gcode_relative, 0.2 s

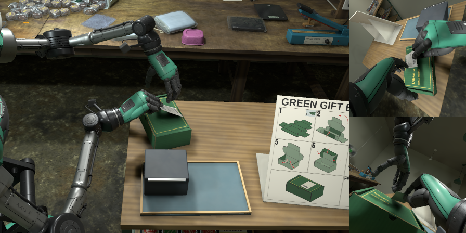R 570 40 935, 86 14 -49, 49 6 87, 0, tips 15 42 123, 17 52 125, 6 45 63, -10 42 56, -22 41 51. L 592 112 936, -5 14 -99, -54 83 14, 80, tips 15 1 125, 21 -94 125, 4 -94 125, -13 -95 121, -28 -96 107. Base. Camera 288 -811 1639, 28 72 -64, 94 -32 6

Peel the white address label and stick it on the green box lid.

T1 G91 G1 X-3.1 Y-1.3 Z-6.1 A-0.2 B2.6 C0.0 S0.0
T2 G91 G1 X1.4 Y-10.2 Z-2.0 A0.0 B0.0 C0.0 S79.8
